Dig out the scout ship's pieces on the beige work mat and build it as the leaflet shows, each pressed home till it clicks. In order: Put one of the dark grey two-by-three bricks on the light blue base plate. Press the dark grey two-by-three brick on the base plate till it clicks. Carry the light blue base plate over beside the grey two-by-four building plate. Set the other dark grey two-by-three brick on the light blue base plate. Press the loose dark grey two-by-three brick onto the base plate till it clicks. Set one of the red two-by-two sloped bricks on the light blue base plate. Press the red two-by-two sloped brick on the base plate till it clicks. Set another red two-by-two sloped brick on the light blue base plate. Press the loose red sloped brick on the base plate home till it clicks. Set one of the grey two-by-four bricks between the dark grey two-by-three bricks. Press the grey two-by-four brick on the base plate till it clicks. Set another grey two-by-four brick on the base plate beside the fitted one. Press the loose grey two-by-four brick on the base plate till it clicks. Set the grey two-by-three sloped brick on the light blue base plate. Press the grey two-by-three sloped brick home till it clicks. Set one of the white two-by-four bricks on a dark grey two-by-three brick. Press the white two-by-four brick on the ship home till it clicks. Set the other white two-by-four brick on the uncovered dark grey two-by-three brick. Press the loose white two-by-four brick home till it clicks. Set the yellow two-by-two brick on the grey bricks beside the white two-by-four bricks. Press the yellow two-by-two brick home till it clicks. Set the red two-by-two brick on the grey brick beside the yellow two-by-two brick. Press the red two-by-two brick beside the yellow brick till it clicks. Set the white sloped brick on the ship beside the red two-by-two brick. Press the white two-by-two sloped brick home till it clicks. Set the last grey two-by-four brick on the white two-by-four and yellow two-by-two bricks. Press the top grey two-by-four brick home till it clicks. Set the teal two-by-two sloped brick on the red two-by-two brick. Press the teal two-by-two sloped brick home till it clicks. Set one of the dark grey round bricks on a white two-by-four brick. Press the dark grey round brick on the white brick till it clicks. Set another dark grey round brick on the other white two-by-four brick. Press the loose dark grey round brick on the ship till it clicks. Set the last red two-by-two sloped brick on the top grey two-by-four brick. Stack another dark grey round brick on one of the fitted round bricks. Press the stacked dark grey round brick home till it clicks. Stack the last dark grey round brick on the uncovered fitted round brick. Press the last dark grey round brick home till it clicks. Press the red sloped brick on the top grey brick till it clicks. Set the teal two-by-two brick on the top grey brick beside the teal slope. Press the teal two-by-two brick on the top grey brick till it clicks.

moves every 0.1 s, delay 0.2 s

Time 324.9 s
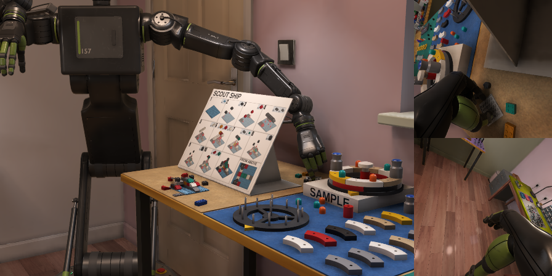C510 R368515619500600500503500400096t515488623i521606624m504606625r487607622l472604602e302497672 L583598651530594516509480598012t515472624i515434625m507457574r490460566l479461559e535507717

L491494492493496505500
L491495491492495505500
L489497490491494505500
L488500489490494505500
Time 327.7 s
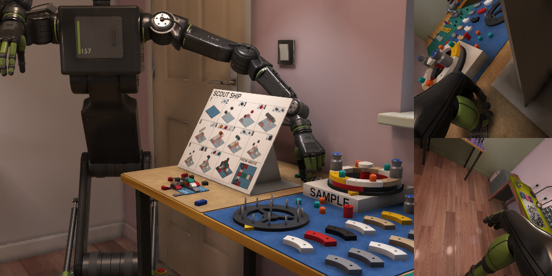C510 R368515619500600500503500400096t515488623i521606624m504606625r487607622l472604602e302497672 L576601643505600501478500598012t515472624i515434625m507457574r490460566l479461559e534511718

Lt501486496i502514496m500500497r500500497l501500497
Lt501487496i502512496m500500497
Lm500500497r500500497l501499497
Lt500496499i500504499m500500497r500500497
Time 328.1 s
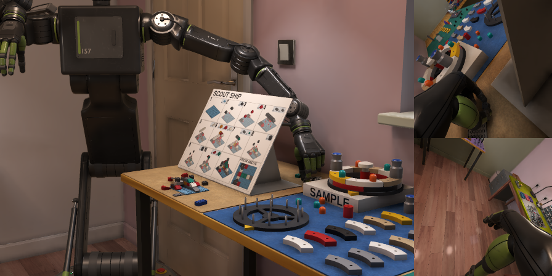C510 R368515619500600500503500400096t515488623i521606624m504606625r487607622l472604602e302497672 L576601643505600501478500598003t516466623i516440624m507457571r491460564l479461557e534511718

Lt500500501i500501500m500500497l500500498
Lm500500497r500500497l500500498
Lt500498500i500502500m500500497
L499497501t500497499i500503499r499499498
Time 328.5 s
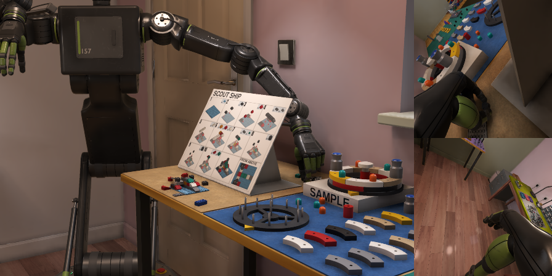C510 R368515619500600500503500400096t515488623i521606624m504606625r487607622l472604602e302497672 L576601643505600501478500598004t515467624i516439624m507457568r491460560l479460554e534511718

L499492501t500496499i500504499m500499498l500499499
L500485501r499499499
L505479501501504500500r500498499
L511475499503508500500
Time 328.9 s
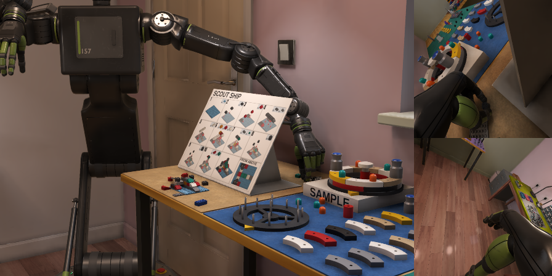C510 R368515619500600500503500400096t515488623i521606624m504606625r487607622l472604602e302497672 L576598643505600501478500598004t515467624i516439624m507456565r490459559l479459553e535509719

L516465496506510499500e499491483
L518453492507511499500
L515446490507510499500
L507446488507507499500
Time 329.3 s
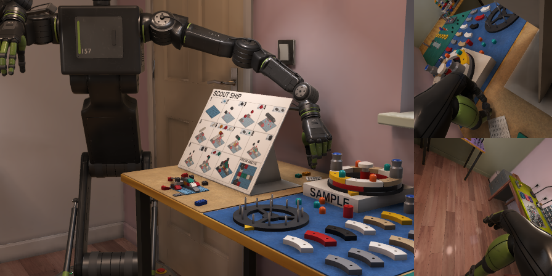C510 R368515619500600500503500400096t515488623i521606624m504606625r487607622l472604602e302497672 L583583641506599508492493599004t515466624i516439624m507455565r490458558l479459553e535504714

L501446486506503499500
L496446484506499499500
L490447482506496499500
L485449481505494499500
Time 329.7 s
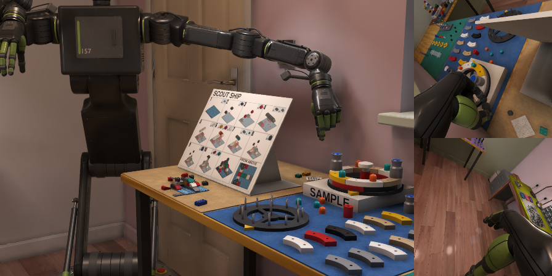C510 R368515619500600500503500400096t515488623i521606624m504606625r487607622l472604602e302497672 L585561635508598517497483599004t515466624i516439624m507455565r490458558l479459553e534496705

L481451481504492500500
L476453481504490501500e495478488
L471455481503488501500
L468457483503487500500t501496499i501504499
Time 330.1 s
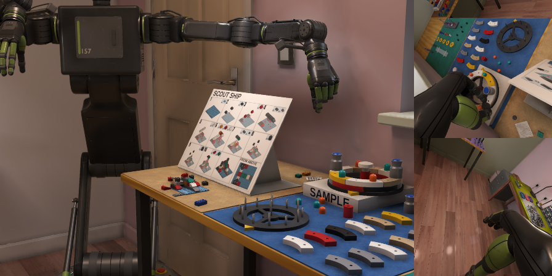C510 R368515619500600500503500400096t515488623i521606624m504606625r487607622l472604602e302497672 L577540626505597524486476596004t515466624i516439624m507455565r490458558l479459553e532487701

L463460484503486501500t501494499i501506499r500500499l500500499
L460464484502484501500t501493498i501507498m500500499
L457467486502483501500t501491498i501509498r500499498l500499499
L453471488502483502500t501490497i502510497m500499498l500499499
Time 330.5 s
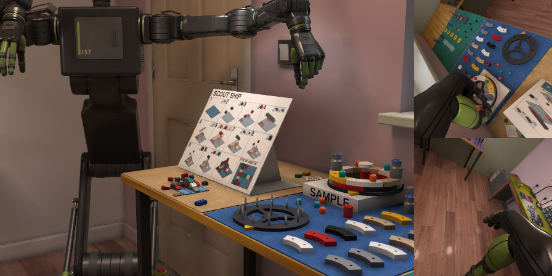C510 R368515619500600500503500400096t515488623i521606624m504606625r487607622l472604602e302497672 L562523618498596528466473590004t516466624i516440625m507456565r490458557l478459552e531480697

L450477491501482502500t501489496i502511496
L448482493500482502500
L447487497500482501500t501488496i502512496
L446493500500483501500i501512496e494496491
